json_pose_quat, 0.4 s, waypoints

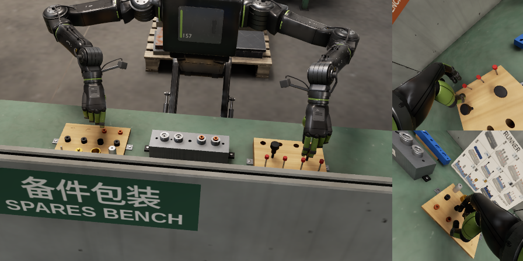R 451 -300 858, 0 0 -100, 96 26 0, 13, tips 17 27 106, 17 67 108, 6 44 74, -9 40 66, -22 39 59. L 570 363 939, 0 0 -100, -100 -1 0, 37, tips 15 -21 124, 24 -73 125, 6 -72 125, -10 -40 66, -21 -39 59. Base. Camera 1545 74 1869, -73 -3 -68, -8 100 4
{"right": {"position": [0.451, -0.300, 0.858], "rotation": [0.003, 0.607, 0.795, 0.000], "gripper": 0.013, "thumb": [0.017, 0.027, 0.106], "index": [0.017, 0.067, 0.108], "middle": [0.006, 0.044, 0.074], "ring": [-0.009, 0.040, 0.066], "little": [-0.022, 0.039, 0.059]}, "left": {"position": [0.570, 0.363, 0.939], "rotation": [0.001, -0.710, 0.704, 0.001], "gripper": 0.037, "thumb": [0.015, -0.021, 0.124], "index": [0.024, -0.073, 0.125], "middle": [0.006, -0.072, 0.125], "ring": [-0.010, -0.040, 0.066], "little": [-0.021, -0.039, 0.059]}, "base": [0.000, 0.000, 0.000]}

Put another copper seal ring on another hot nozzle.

{"right": {"position": [0.451, -0.298, 0.808], "rotation": [0.003, 0.606, 0.795, 0.000], "thumb": [0.017, 0.028, 0.106], "index": [0.017, 0.066, 0.108], "middle": [0.006, 0.044, 0.075], "little": [-0.021, 0.039, 0.059]}, "left": {"gripper": 0.036, "index": [0.023, -0.073, 0.125]}}
